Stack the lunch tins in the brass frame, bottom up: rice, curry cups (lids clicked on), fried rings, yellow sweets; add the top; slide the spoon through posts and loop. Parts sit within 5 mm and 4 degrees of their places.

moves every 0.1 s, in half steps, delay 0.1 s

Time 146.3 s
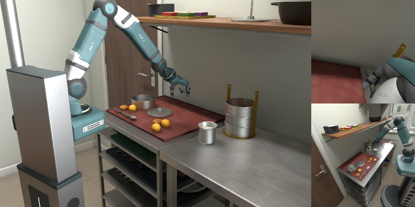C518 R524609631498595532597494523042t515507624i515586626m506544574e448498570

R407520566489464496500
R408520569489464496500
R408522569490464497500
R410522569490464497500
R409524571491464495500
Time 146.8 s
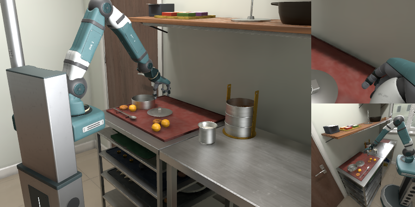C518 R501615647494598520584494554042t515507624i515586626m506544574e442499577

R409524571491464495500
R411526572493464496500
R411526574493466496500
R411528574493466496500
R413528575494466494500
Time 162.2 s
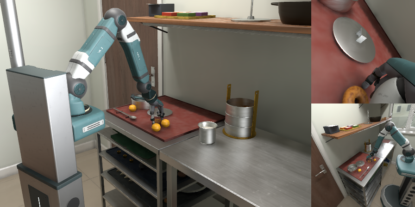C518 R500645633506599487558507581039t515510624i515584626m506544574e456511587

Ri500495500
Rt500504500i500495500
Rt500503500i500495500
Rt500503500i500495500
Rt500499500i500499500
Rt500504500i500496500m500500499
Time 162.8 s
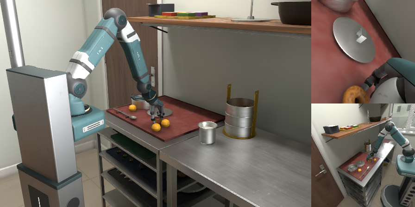C518 R500645633506599487558507581032t515514624i515579626m506544574e456511587

Rt501508499i501492499m500500497
Rt501511499i501490499
Rm500500497
Rt501512499i501489499m500500497
Rm500500497
Ri501489498m500500497
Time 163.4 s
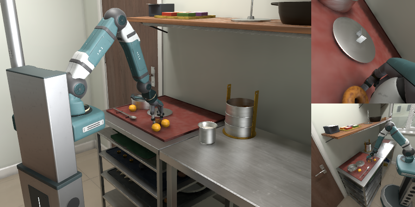C518 R500645633506599487558507581030t515515624i515577626m506544569e456511587

R500502500
R500498500m500500497
R500480500
R500458500m500500497
R500438500
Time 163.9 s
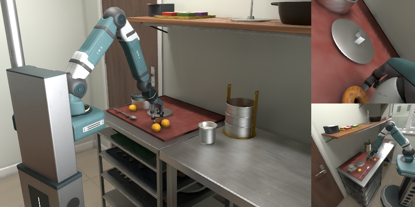C518 R500641633506599487558507581023t516520624i516572625m506544566e454508585

R500430500t500509499i500491499m500501498
R500440500t499506499i500494500m500501498
R500456500t499500501i499501502m500500510
R500478500t499500501i499501502
Rt499500501i499499501
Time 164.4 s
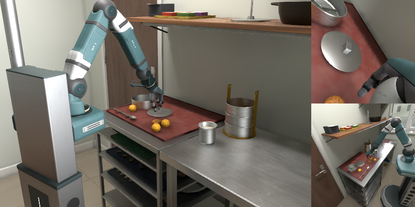C518 R499627633506599487558507581012t515528624i515566626m506543573e447501578

Rt500503500i500495500
Rt500504500i500494500m500500501
Rt500504500i500495500
Rt500504500i501495500
Rt500504500i501494500
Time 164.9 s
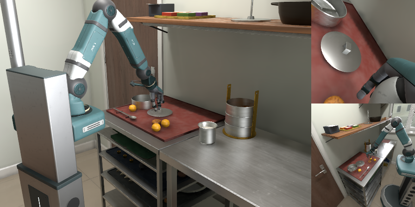C518 R499627633506599487558507581004t515532624i516559626m506544574e447501578

Rt500504500i501494500
Rt500504500i501494500
Rt500504500i501495499
R500488500t500489500i499513499
R500470500t500476500i498528500
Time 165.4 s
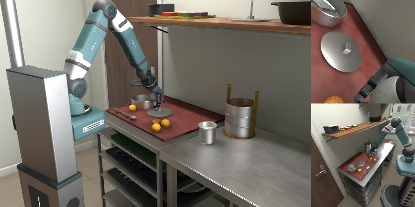C518 R500627633506599487558507581000t515536624i517553625m506544574e446500578

R496464494t500472500i498533500
R487470487
R477484480
R467498472
R467514472500498500500
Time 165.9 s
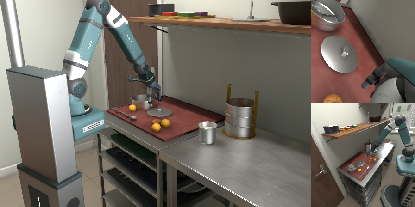C518 R495621629506599488558507581041t515508624i515586625m506544574e440496572

R478530482
R500542500
R518550516
R528546524
R529534522498500499500
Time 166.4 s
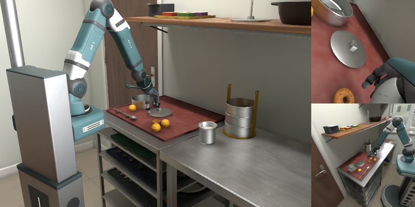C518 R496631629506599487557507582042t515508624i515586625m506544574e447501578

R520520515
R508508507
hold
hold
R502514501502502501500
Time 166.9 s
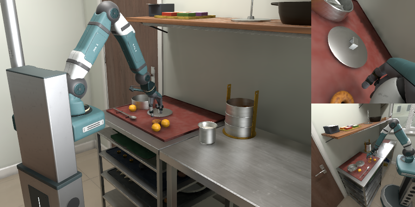C518 R498634631506599487557508582042t515508624i515586625m506544574e450503581

R502528501501504503500
R502538501501504503500
R500542500
R499538497
R500528500500502500500
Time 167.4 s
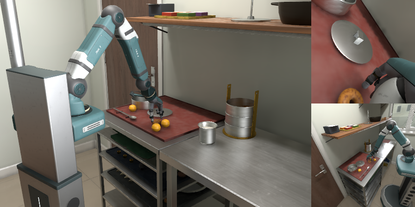C518 R498643631505599487559508581042t515508624i515586625m506544574e455509586

R500514500
R500504500500500500500
R500500500
hold
R500500500t500506500i500495500
hold
Ri500495500
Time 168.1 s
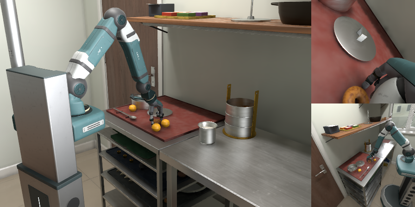C518 R498645631504599487559508580038t515510624i515584625m506544574e456510587

Rt500504500i500495500
Rt500503500i500495500
Rt500503500i500495500
Rt500501500i500498500
Rt500505500i501495500m500500498
Rt500509499i501491499m500500497
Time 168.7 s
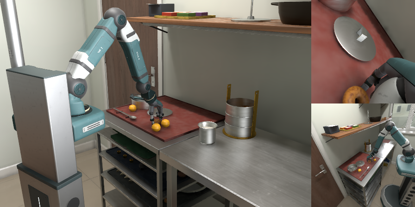C518 R498645631504599487559508580032t515514624i515578626m506544574e456510587

Rt501510499i501490499m500500497
Rt501512498i501489498m500500497
Ri501488498m500500497
Rm500500497
Rm500500497
hold
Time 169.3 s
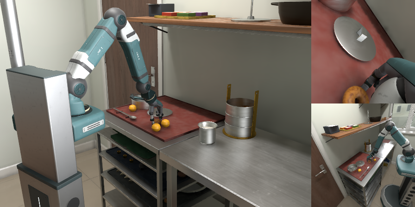C518 R498645631504599487559508580030t515515624i515577625m506544568e456510587

R500496500i501489499m500500497
R500478500
R500458500m500500497
R500440500
R500430500
R500438500t501511499m500501498
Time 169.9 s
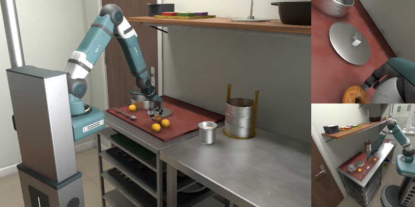C518 R498635632505599488559507580030t515515624i515577626m506544564e450503581

R501456498
R500476500
hold
hold
hold
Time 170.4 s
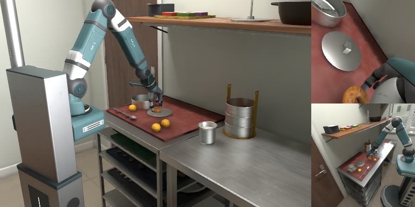C518 R498627631504599487559508580031t515515624i515577626m506545562e446500577

B500500502
B500500507
B500500515
B500500524
B500500532
